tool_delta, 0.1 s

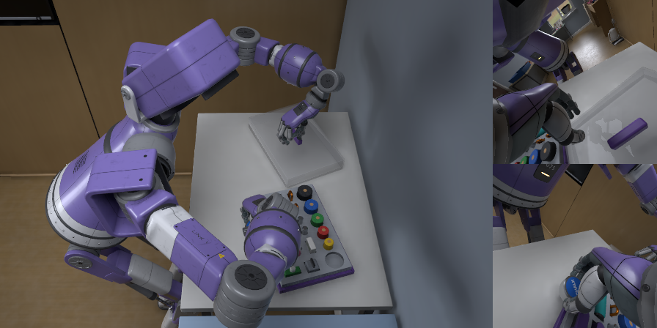R 15 1051 699, -1 100 0, -41 0 91, 43, tips 15 16 124, 23 73 125, 7 74 125, -10 42 56. L 142 1018 1008, 2 100 -8, 93 1 35, 30, tips 15 -24 125, 24 -69 125, 6 -69 125, -10 -40 66. Base. Camera 1141, 0 75 66, 100 0 0

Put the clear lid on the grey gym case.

R476478496500499519485t501512498i499494499m500494499r500500500 L542525504500506497499t500500500i500500500m500500500r500500500 B500500500
